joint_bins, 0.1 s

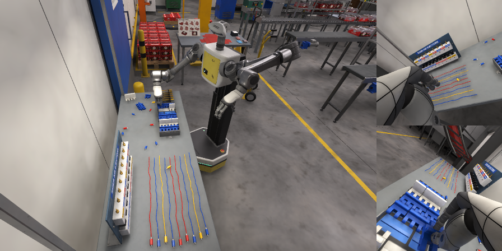R joints 38 26 -34 116 55 -85 -3, 576 -30 148, 1 1 -100, 38 92 1, 0, tips 17 39 134, 20 57 135, 7 48 68, -11 47 60. L joints 49 140 -54 132 114 -36 15, 405 540 403, 0 0 -100, -100 0 0, 104, tips 9 10 133, 25 -112 135, 6 -113 135, -11 -113 131. Torso joints 818. Base. Camera 1055 1142 1066, -41 -61 -68, -86 51 5

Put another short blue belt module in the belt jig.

125 127 125 126 124 133 123 0 128 128 128 128 128 128 128 128 128 128 128 128 128 128 128 128 128 128 128 255 128 128 128 128 128 128 128 128 128 128 128 128 128 128 128 128
